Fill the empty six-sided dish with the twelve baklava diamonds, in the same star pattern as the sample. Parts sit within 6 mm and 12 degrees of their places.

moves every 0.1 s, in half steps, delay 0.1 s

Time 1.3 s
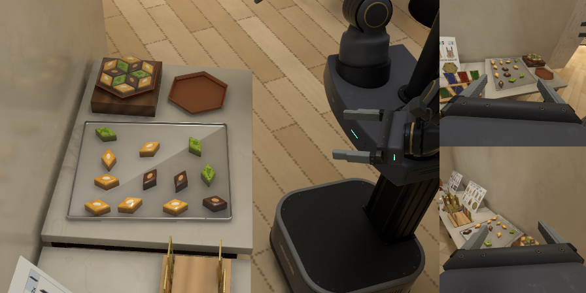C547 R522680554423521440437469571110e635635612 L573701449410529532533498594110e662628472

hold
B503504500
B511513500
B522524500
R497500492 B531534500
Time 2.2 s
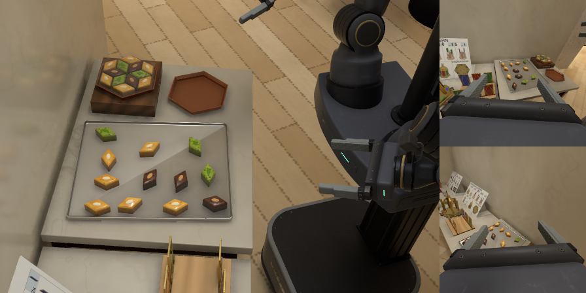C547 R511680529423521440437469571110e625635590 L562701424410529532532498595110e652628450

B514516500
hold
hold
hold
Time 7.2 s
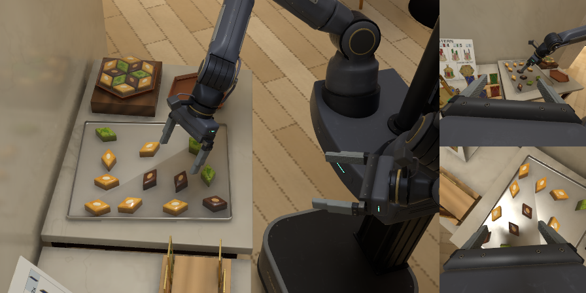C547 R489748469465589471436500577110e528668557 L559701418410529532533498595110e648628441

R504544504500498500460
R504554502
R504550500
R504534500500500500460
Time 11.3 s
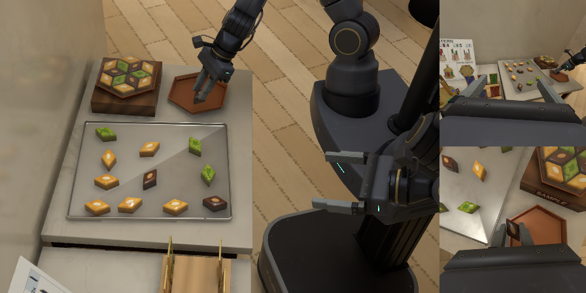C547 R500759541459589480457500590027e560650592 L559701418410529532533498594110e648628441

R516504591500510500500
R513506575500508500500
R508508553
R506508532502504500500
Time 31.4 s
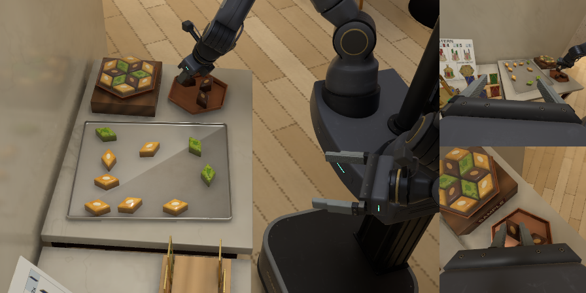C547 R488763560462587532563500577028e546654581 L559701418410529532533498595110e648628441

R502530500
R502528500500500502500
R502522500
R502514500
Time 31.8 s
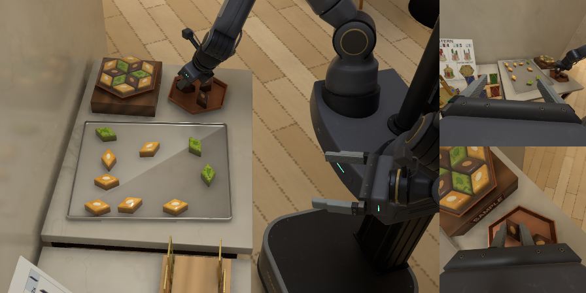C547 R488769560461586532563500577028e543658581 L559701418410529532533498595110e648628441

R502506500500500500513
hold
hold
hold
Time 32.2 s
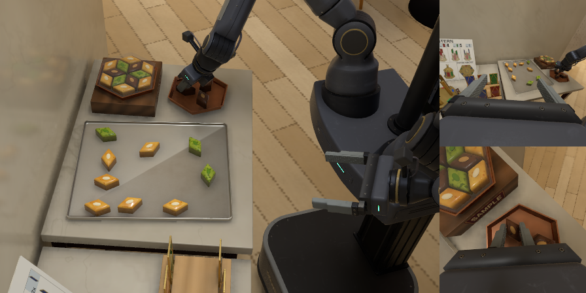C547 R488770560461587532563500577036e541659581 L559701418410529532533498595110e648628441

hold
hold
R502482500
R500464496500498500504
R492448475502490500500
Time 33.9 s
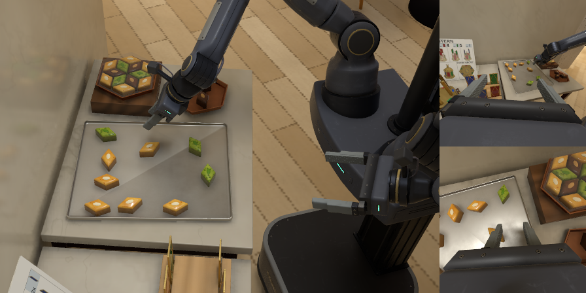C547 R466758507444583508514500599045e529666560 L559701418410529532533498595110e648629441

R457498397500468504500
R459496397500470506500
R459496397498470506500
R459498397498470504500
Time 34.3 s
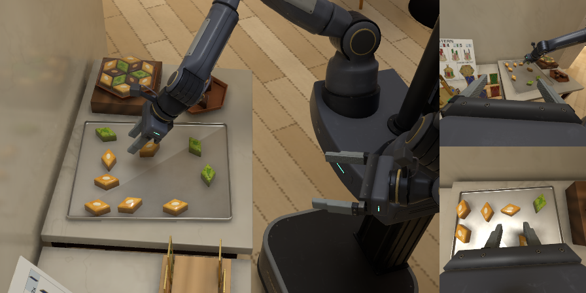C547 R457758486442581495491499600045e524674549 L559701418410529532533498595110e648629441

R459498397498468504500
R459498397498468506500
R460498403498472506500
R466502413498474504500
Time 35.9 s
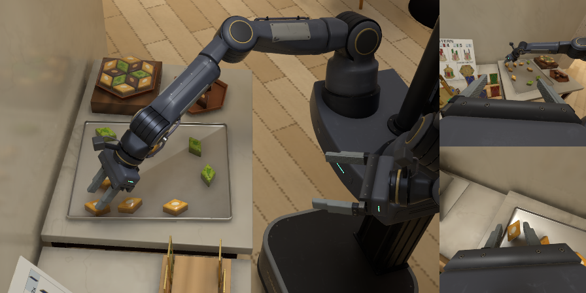C547 R441764447444578471453500588045e521700524 L559701418410529532533498595110e648629441

R502526502500500500497
R502514504
R502504502500500502497
hold
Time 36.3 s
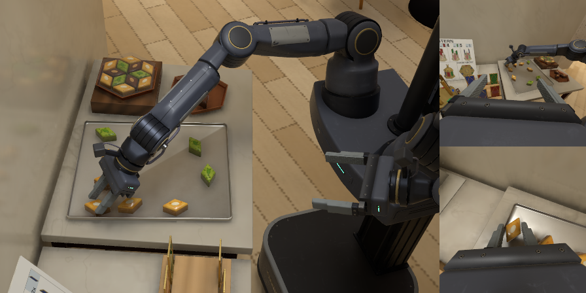C547 R440769447444578471454500589035e521703523 L559701418410529532533498595110e648629441

R502498500500500500497
hold
R502498502
R502498502500500500497
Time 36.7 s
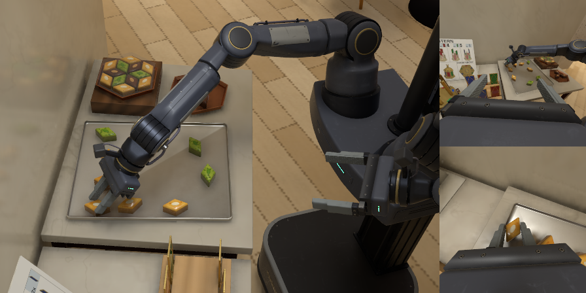C547 R440769447444578471454500589032e521703523 L559701418410529532533498595110e648629441

hold
hold
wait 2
R502498502500500500497
R502498504500500500496
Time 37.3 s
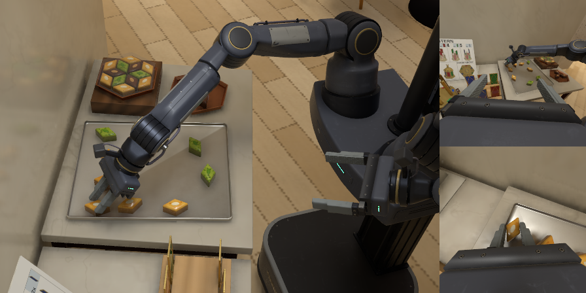C547 R440769447444578471454500589030e521703523 L559701418410529532533498595110e648629441

R502498504500500500508
hold
R502498502500500500508
hold
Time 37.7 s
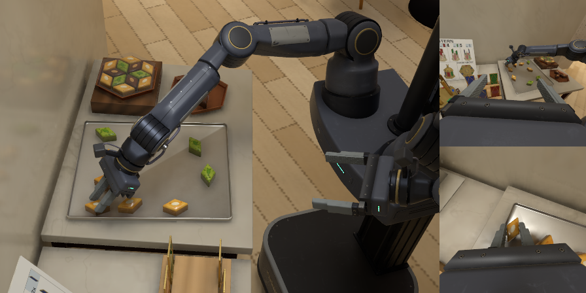C547 R440770447444578471454500589027e521703523 L559701418410529532533498595110e648629441

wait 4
R502480502
R502458504
R507432515498494500500
R514422531500486500500
R524430562500480500500
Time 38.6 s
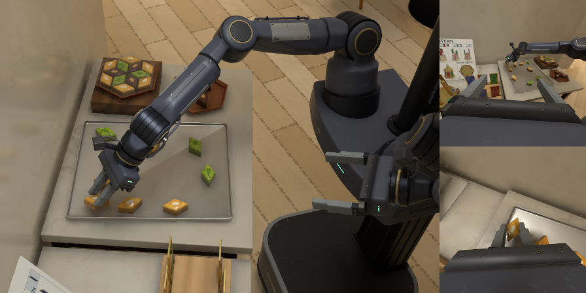C547 R441762448445578470453500588027e520699526 L559701418410529532533498595110e648629441

R534450587500478500500
R539476603500478500500
R541490605500478500500
R541500605500478498500
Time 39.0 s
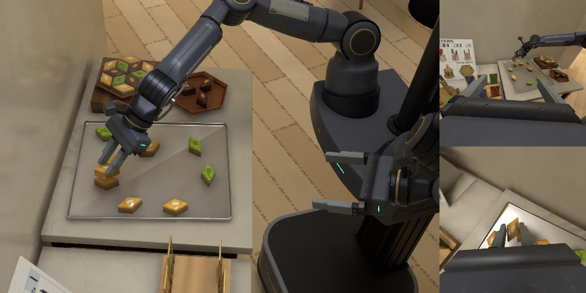C547 R447751464449578463440499580027e520686549 L559701418410529532533498594110e648629441

R541500607500478498500
R541500605498478500500
R541500607498478500500
R543500609500478500500
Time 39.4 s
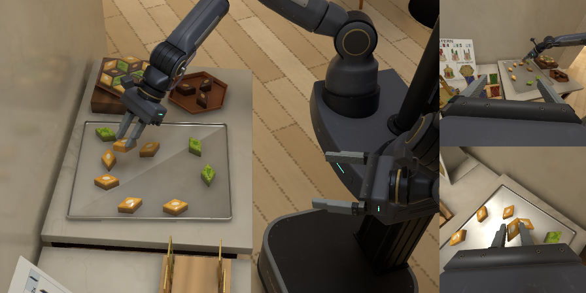C547 R455751485456578455429500570027e524683573 L559701418410529532533498594110e648629441

R543500607500478498500
R543500607500476498500
R541500607500476500500
R541500605500478500500
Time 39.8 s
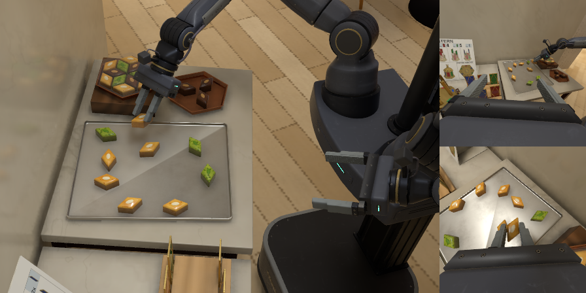C547 R464752508464578449418500558027e534685595 L559701418410529532533498594110e648629441

R541500605500478500500
R541498603500478500500
R543500605500478500500
R543500605500478498500
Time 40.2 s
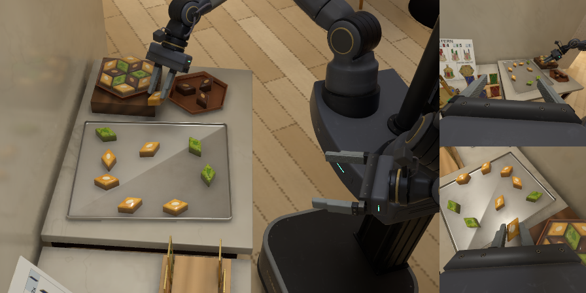C547 R472751530472578444410499544027e548692612 L559701418410529532533498594110e648629441

R541500605500478498500
R541502605500478500500
R539508601500480500500
R534522585500482500500
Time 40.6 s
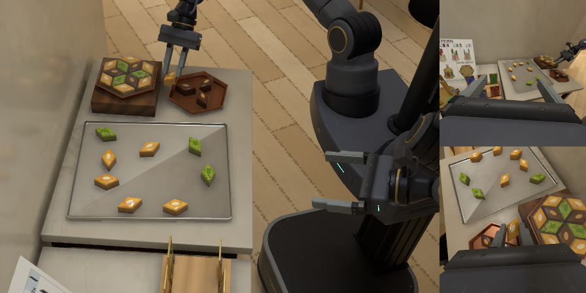C547 R481752552481578440404499529027e561698623 L559701418410529532533498594110e648629441

R526534564500484500500
R515536539500488500500
R509530517500492498500
R504516504
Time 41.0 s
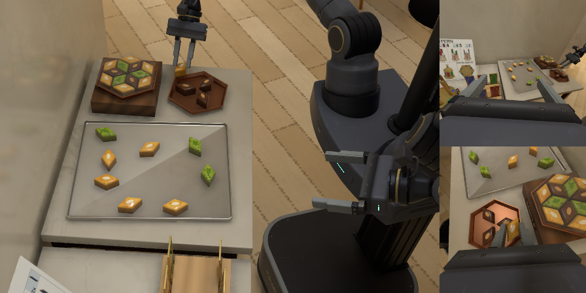C547 R486758566488577438402499518027e567704627 L559701418410529532533498595110e648629441

R502504500
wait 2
R502498498
hold
R502498496
hold
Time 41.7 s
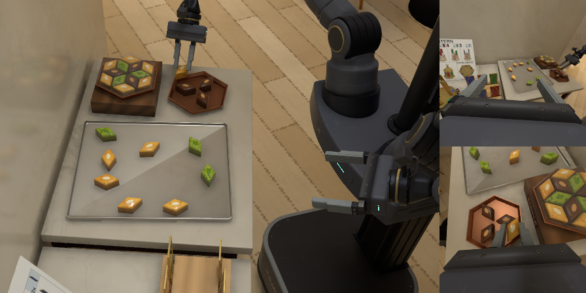C547 R487760567490578438401500517027e567706627 L559701418410529532533498595110e648629441

R502498496
hold
hold
hold
R502508500
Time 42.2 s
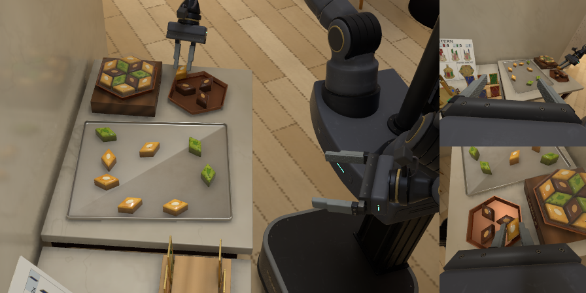C547 R487760566490578438401500517027e567706626 L559701418410529532533498595110e648629441

R502520500
R500528500
R500530500
R502526498
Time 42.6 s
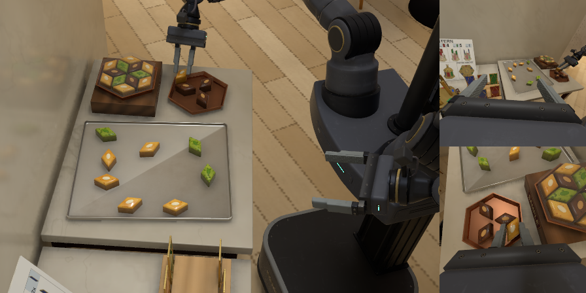C547 R486765566490578438401500516027e566708626 L559701418410529532533498595110e648629441

R502520498500500502500
R502514500
R502508500500500500513
hold
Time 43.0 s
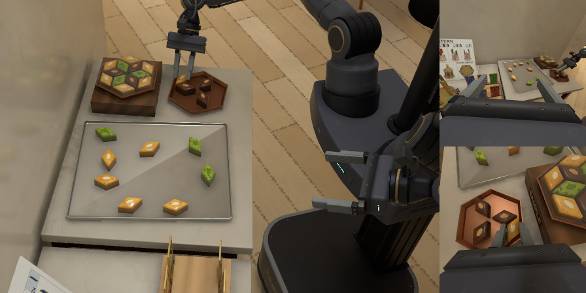C547 R486769566489577438401500516027e566711626 L559701418410529532533498595110e648629441

hold
hold
hold
hold
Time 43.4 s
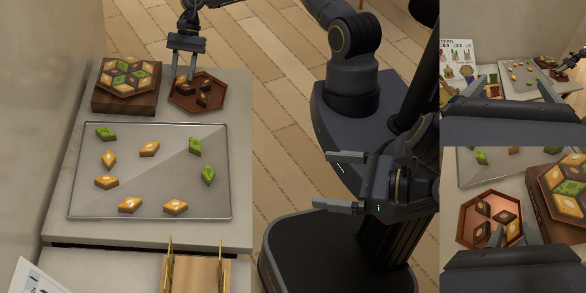C547 R486769566490578438401500517040e566711626 L559701418410529532533498595110e648629441

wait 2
R502480500
R500460498502500500504
R493436485502502500500
R484424465502504500500
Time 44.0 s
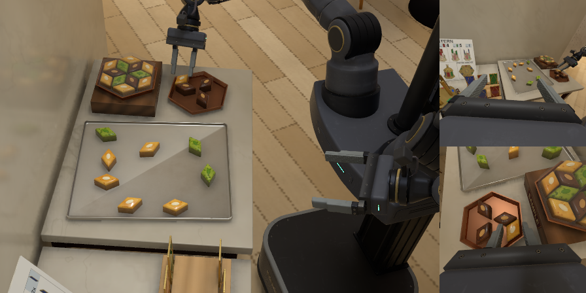C547 R486764566490578438401500517041e566709626 L559701418410529532533498595110e648629441

R472434440502506500500
R460454417504508500500
R451476402504508500500
R449490402502508500500
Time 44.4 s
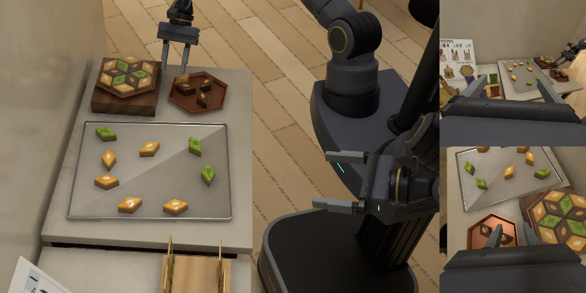C547 R479752552487579441402500521044e559700622 L559701418410529532533498595110e648629441

R451498402502508500500
R451498402504508500500
R451498400504508500500
R449498400502510500500
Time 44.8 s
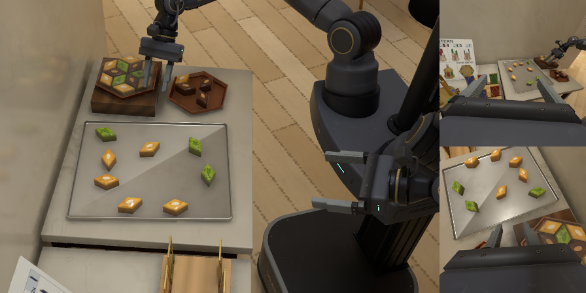C547 R468752532484581443404500527044e544698611 L559701418410529532533498595110e648629441

R449498400502510500500
R449496400502508500500
R451498402504508500500
R451500402504508500500
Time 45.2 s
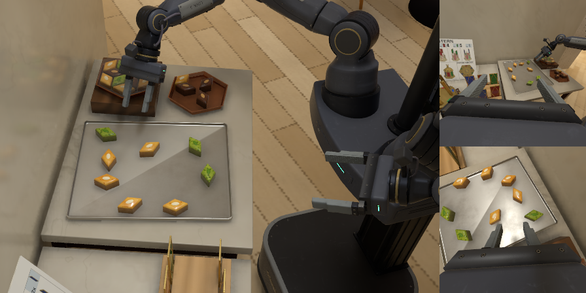C547 R457752511482582445405500532044e530698594 L559701418410529532533498595110e648629441

R449502400504508500500
R450510408502508500500
R459522423502508500500
R470536442502506500500
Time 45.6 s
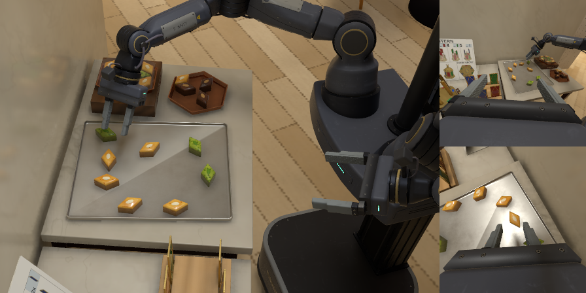C547 R446754491479583449407500538044e520700572 L559701418410529532533498595110e648629441

R482538467502504500500
R493532487
R500516498500502502500
R502504502
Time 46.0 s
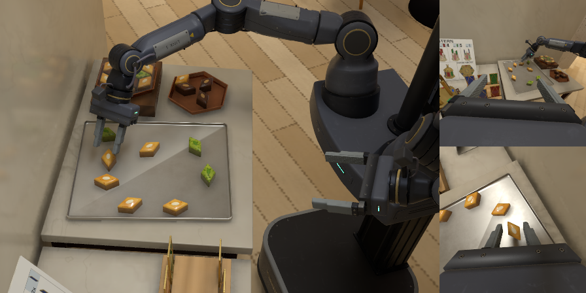C547 R442761484478584450408500540044e517705561 L559701418410529532533498595110e648629441

hold
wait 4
R502498502
hold
hold
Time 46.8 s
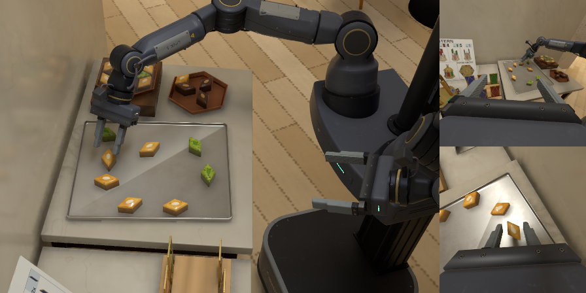C547 R442761485478584450409500540044e517705562 L559701418410529532533498595110e648629441

hold
R502510500
R502524500500500500497
R502532502
R502532502
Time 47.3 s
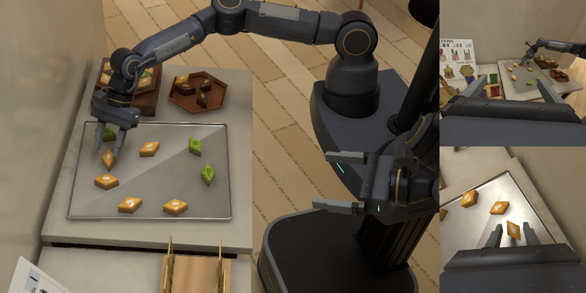C547 R442765485478584450409500540044e517706562 L559701418410529532533498595110e648629441

R502524502500500500497
R502514500
R500506500500500500497
hold
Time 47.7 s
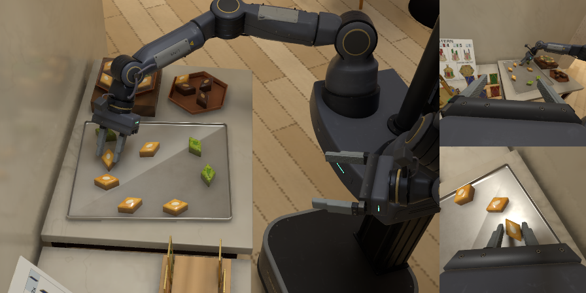C547 R442770485478584450409500540036e517709561 L559701418410529532533498595110e648629441

R502498500500500500497
hold
R502498502500500500497
hold
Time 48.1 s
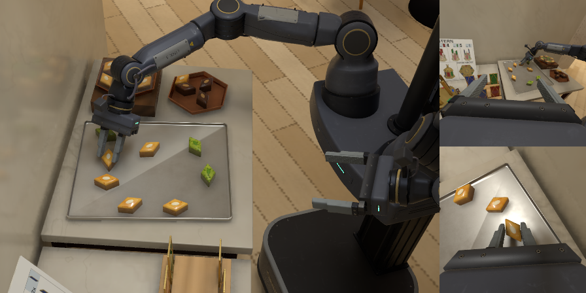C547 R442770485478584450408500540033e517710561 L559701418410529532533498595110e648629441

hold
hold
hold
R502478500500500500497
R504458504500500500496
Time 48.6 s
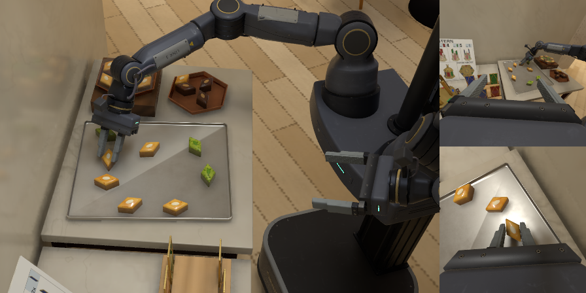C547 R442770485478584450408500540031e517710561 L559701418410529532533498595110e648629441

R515436521500496500508
R531432544500492500500
R545446571500490500508
R558470590500490500500
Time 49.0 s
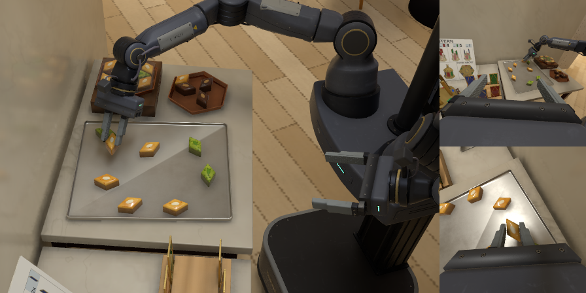C547 R446757491479584450407500537028e518703567 L559701418410529532533498594110e648629441

R563488601500490500500
R565496599500490500500
R565500599500490498500
R563500599498488498500
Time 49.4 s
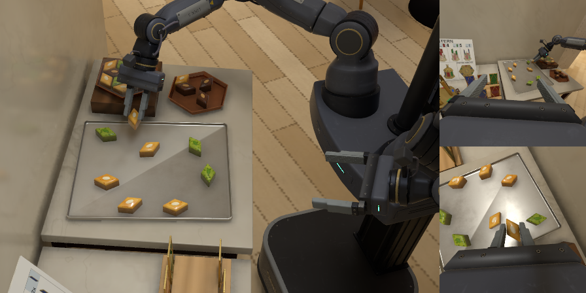C547 R459755511482584449405499531028e527698589 L559701418410529532533498594110e648629441

R565500601498488498500
R565500601500488500500
R563500601500490500500
R562502596500490500500
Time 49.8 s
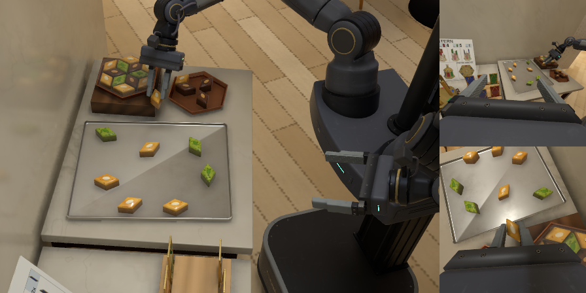C547 R472755532487584447403499523028e541696607 L559701418410529532533498594110e648629441

R554508584500490498500
R547516571500492498500
R531522546500494500500
R518524523
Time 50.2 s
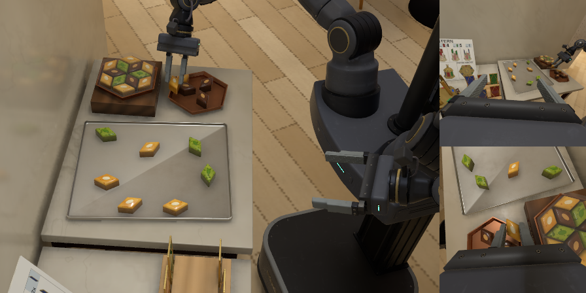C547 R483758549490584446402500517028e554697618 L559701418410529532533498595110e648629441

R508514507
hold
hold
R502498500
R502500500
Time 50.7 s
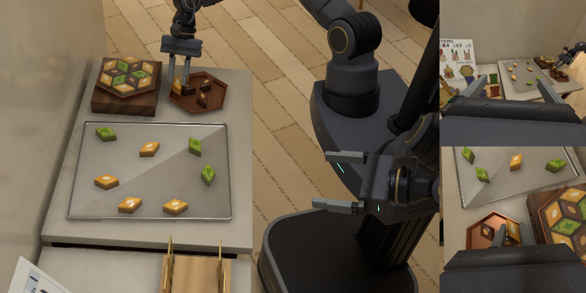C547 R484760550491584446401500516028e556699620 L559701418410529532533498595110e648629441

R502508504
R504520506
R504528504
R502530500
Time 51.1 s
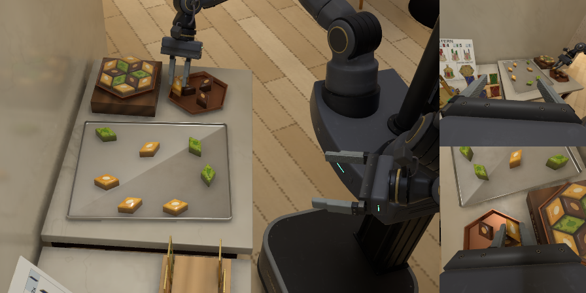C547 R484763551491584446401500517028e557700621 L559701418410529532533498595110e648629441

R502526500
R502520500
R502514500
R502506498500500500513
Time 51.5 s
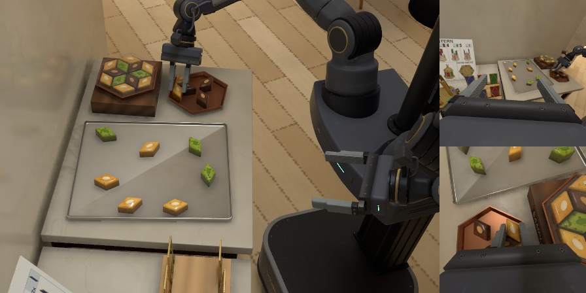C547 R484769551491584446401500517028e556703621 L559701418410529532533498595110e648629441

R502500498
hold
hold
hold
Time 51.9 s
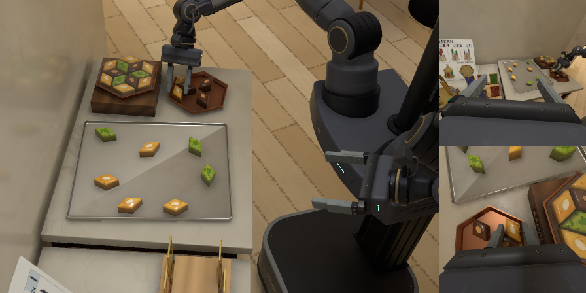C547 R484770551491584446401500516041e556704621 L559701418410529532533498595110e648629441

R502498500
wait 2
R502482498
R500462496500502500504
R491442479500510500500
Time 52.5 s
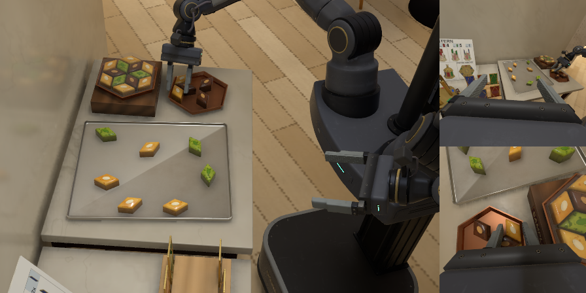C547 R484767551491584446401500517041e556703621 L559701418410529532533498595110e648629441

R481434459502516500500
R469448432502522500500
R462468413502526500500
R457486401502528500500
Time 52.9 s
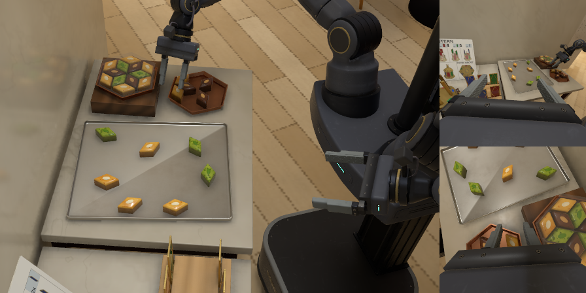C547 R479756541484584449404500529045e552695617 L559701418410529532533498595110e648629441

R455494401502526500500
R454496403500526500500
R454498403500528500500
R454498403502528500500e442488416
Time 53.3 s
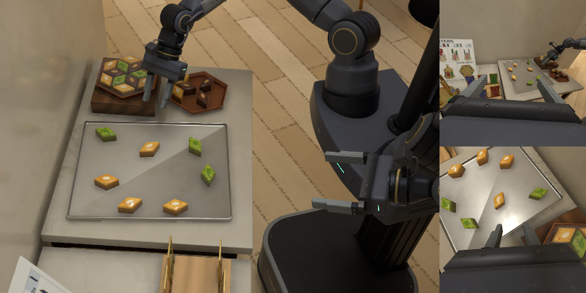C547 R469755520475585453412500547045e539689603 L559701418410529532533498595110e648629441

R454498403502526500500
R454498405500526500500
R454498405500528500500
R454498405502528500500
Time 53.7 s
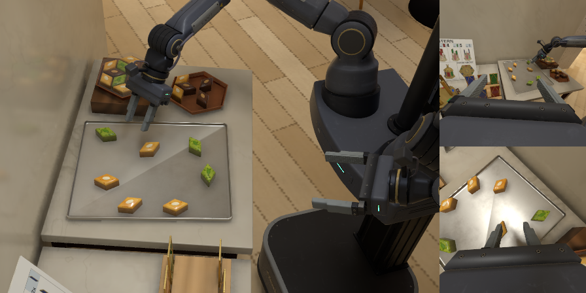C547 R459756499468586460422500563045e527687584 L559701418410529532533498595110e648628441

R455498401502528500500
R456500403502526500500
R456504407500526500500
R463512423500524500500
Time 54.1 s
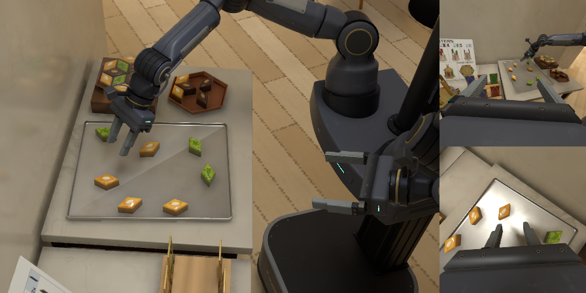C547 R449756479461586468436500577045e520688561 L559701418410529532532498595110e648628441

R470520438500520500500
R481524461502514500500
R491524481500508500500
R498514496500504500500
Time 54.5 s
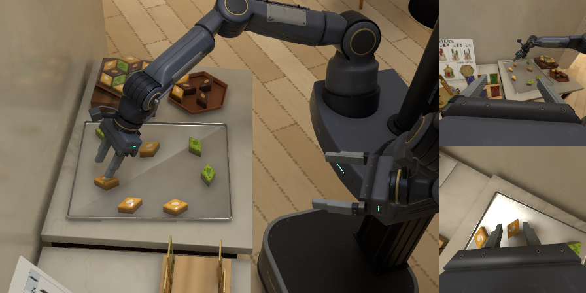C547 R443760467458587473446500584045e518694542 L559701418410529532533498595110e648628441

hold
hold
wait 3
R500498504
hold
